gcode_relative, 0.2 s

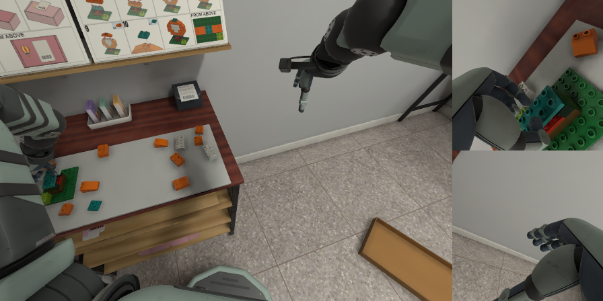R 550 -115 1104, 0 0 -100, 100 0 0, 81, tips 13 -10 103, 18 89 104, 3 90 105, -11 90 102. L 349 607 867, -2 -1 -100, 44 -90 0, 10, tips 14 -23 90, 15 -54 91, 5 -36 62, -8 -34 55. Base. Camera 129 12 1398, 60 8 -79, 14 -99 0

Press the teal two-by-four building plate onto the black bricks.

T2 G91 G1 X0.0 Y0.0 Z0.0 A0.0 B0.0 C0.0 S7.4
T2 M100 (thumb) 0.0 -4.0 0.7
T2 M100 (middle) 0.0 -1.1 0.4
T2 M100 (ring) 0.0 -1.0 -0.2
